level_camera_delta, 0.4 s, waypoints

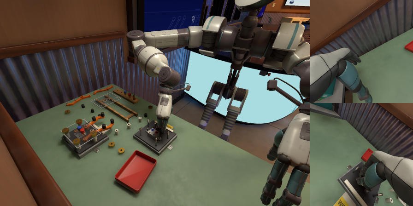R 64 532 567, -1 100 -1, -31 -1 -95, 0, tips 22 47 153, 24 72 155, 9 55 79. L 311 359 222, -1 100 0, 55 1 84, 119, tips 21 14 152, 30 -130 154, 6 -130 154. Base. Camera 600, 2 56 83, 100 -4 0

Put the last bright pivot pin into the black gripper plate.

R500504500500500500501t501510497i501490497m500500500 L500500500 B500500500
